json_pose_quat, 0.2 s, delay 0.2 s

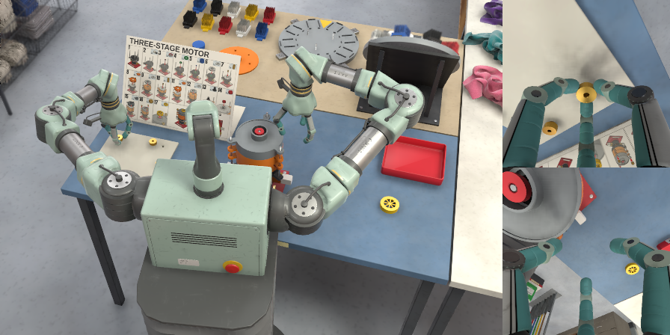R 421 -187 1065, 0 0 -100, 18 -98 0, 68, tips 0 -42 146, 36 21 147, -37 21 147. L 562 426 838, 0 0 -100, 34 94 0, 22, tips 0 19 146, 17 -9 147, -17 -9 147. Base. Camera -789 -188 2211, 67 8 -74, 11 -99 0
{"right": {"position": [0.421, -0.187, 1.065], "rotation": [0.002, -0.996, -0.089, 0.000], "gripper": 0.068, "thumb": [0.000, -0.042, 0.146], "index": [0.036, 0.021, 0.147], "middle": [-0.037, 0.021, 0.147]}, "left": {"position": [0.562, 0.426, 0.838], "rotation": [0.000, 0.172, 0.985, 0.000], "gripper": 0.022, "thumb": [0.000, 0.019, 0.146], "index": [0.017, -0.009, 0.147], "middle": [-0.017, -0.009, 0.147]}, "base": [0.000, 0.000, 0.000]}

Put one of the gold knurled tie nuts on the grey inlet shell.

{"right": {"position": [0.409, -0.293, 1.007], "rotation": [-0.001, -0.996, -0.089, 0.001], "gripper": 0.070, "index": [0.037, 0.021, 0.147]}, "left": {"position": [0.531, 0.349, 0.895], "rotation": [0.001, 0.157, 0.988, 0.000], "gripper": 0.005, "thumb": [0.000, 0.009, 0.142], "index": [0.002, -0.002, 0.139], "middle": [-0.002, -0.002, 0.139]}}
